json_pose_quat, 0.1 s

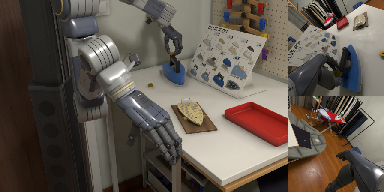R 302 -420 1040, 0 0 -100, 94 -34 0, 96, tips 15 -12 123, 21 106 124, 4 106 125, -13 107 122, -28 104 102. L 264 636 948, 0 0 -100, -84 54 0, 30, tips 15 -24 125, 24 -69 126, 6 -69 125, -10 -40 66, -22 -39 60. Base. Camera 394 -1030 1441, -16 90 -41, 99 16 -4
{"right": {"position": [0.302, -0.420, 1.040], "rotation": [0.001, 0.819, 0.574, 0.001], "gripper": 0.096, "thumb": [0.015, -0.012, 0.123], "index": [0.021, 0.106, 0.124], "middle": [0.004, 0.106, 0.125], "ring": [-0.013, 0.107, 0.122], "little": [-0.028, 0.104, 0.102]}, "left": {"position": [0.264, 0.636, 0.948], "rotation": [0.001, 0.482, -0.876, 0.002], "gripper": 0.030, "thumb": [0.015, -0.024, 0.125], "index": [0.024, -0.069, 0.126], "middle": [0.006, -0.069, 0.125], "ring": [-0.010, -0.040, 0.066], "little": [-0.022, -0.039, 0.060]}, "base": [0.000, 0.000, 0.000]}

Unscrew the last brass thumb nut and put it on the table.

{"right": {"position": [0.302, -0.419, 1.040]}, "left": {"position": [0.263, 0.636, 0.948], "rotation": [0.001, 0.485, -0.874, 0.002], "gripper": 0.025, "thumb": [0.015, -0.029, 0.124], "index": [0.024, -0.064, 0.126], "middle": [0.006, -0.065, 0.125], "little": [-0.021, -0.039, 0.060]}}
